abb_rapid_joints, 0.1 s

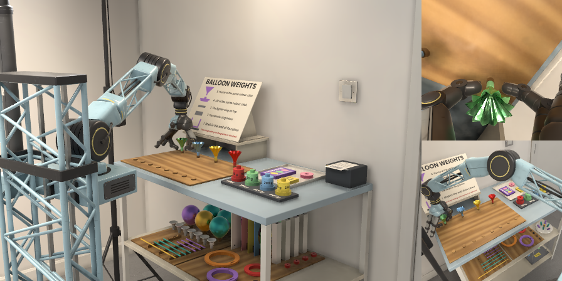R joints -11 62 18 54 -17 66 -73, 909 284 26, 0 1 -100, -15 99 1, 34, tips 0 -30 157, 30 125 157, 0 28 160, -30 124 157. Torso joints 451. Camera -1037 -1296 584, 79 57 -20, 58 -81 -1
MoveAbsJ [-10.6,62.0,18.2,53.7,-17.2,66.2,-72.5], vmax, fine, tool0;
g_MoveTo 34.4;
Set_thumb [0.0,-29.7,157.5];
Set_index [30.3,124.7,156.8];
Set_middle [0.0,28.0,160.1];
Set_ring [-30.3,124.3,157.2];
Set_torso [451.3];

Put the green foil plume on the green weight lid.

g_MoveTo 27.3;
Set_thumb [0.0,-27.5,157.5];
Set_index [30.3,124.7,157.2];
Set_middle [0.0,23.0,160.1];
Set_ring [-30.3,124.3,157.1];
